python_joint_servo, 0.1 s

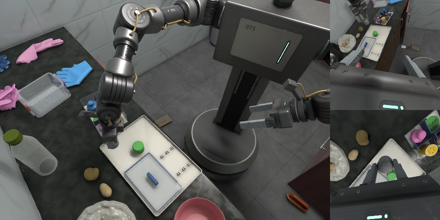R joints 106 22 -123 61 -74 16 0, 674 -341 133, 11 -14 -98, -78 -62 0, 44. L joints 83 42 -55 135 -64 1 -99, 434 62 283, 18 -78 -59, -92 7 -38, 110. Torso joints 691. Camera 896 26 848, -50 -30 -81, -51 86 0
right.servo_j([1.855, 0.392, -2.141, 1.066, -1.287, 0.272, -0.005])
right.gripper.move(0.044)
left.servo_j([1.446, 0.729, -0.967, 2.352, -1.109, 0.025, -1.725])
left.gripper.move(0.110)
torso.move(0.691)

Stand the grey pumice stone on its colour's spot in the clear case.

right.servo_j([1.891, 0.546, -2.112, 1.245, -1.325, 0.208, 0.079])
right.gripper.move(0.040)
